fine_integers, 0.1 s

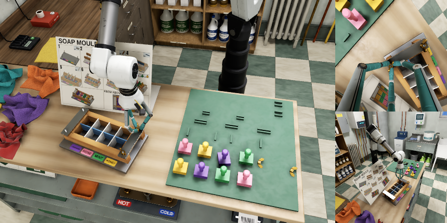R 61 -739 83, 0 0 -100, -67 -74 0, 10, tips 0 -12 200, 9 5 201, -10 7 201. Base. Camera 622 -1063 914, -49 42 -76, 70 71 -6
6138,-73892,8304,29289,-11268,-41,990,0,-1155,20023,895,522,20073,-1001,687,20145,0,0,0

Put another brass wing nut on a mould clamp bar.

6178,-73834,8362,29312,-11262,-43,0,0,-1101,19972,791,478,20024,-406,141,19949,5,7,-2
